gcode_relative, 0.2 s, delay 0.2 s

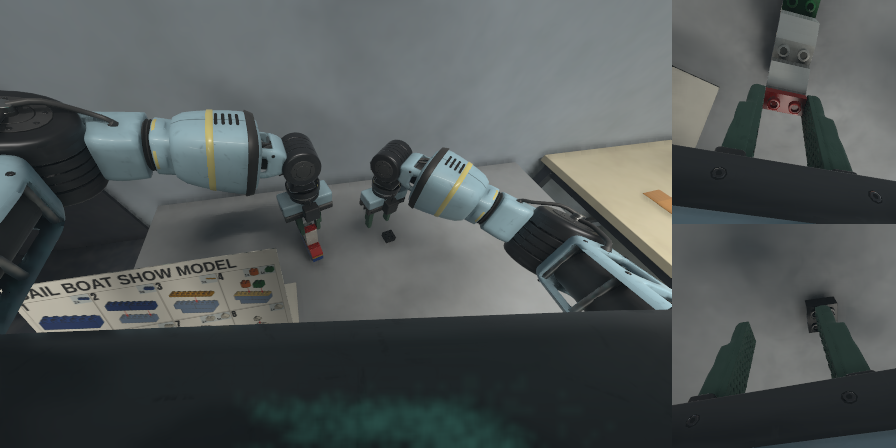R 532 -138 81, -1 0 -100, 40 -92 0, 50. L 474 53 137, -1 0 -100, 40 -92 0, 31. Base. Head -2 54. Camera 142 -3 603, 59 -2 -81, -4 -100 0

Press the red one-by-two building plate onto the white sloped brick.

T1 G91 G1 X0.3 Y0.0 Z0.2
T2 G91 G1 X0.0 Y-0.2 Z-3.1 A0.0 B0.0 C0.0 S0.3
